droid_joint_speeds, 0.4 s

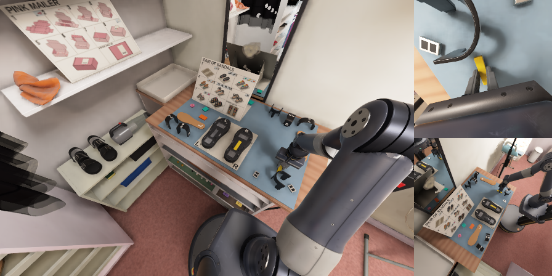R joints -7 45 95 0 40 6, 486 53 25, 0 0 -100, -2 100 0, 17. Torso joints 511. Base. Camera 1 196 707, 48 34 -81, 58 -82 0

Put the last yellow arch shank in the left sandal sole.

[-0.21, -0.15, -0.05, 0.07, 0.20, 0.18, 1.00, 0.000, 0.000, 0.000, 0.000]
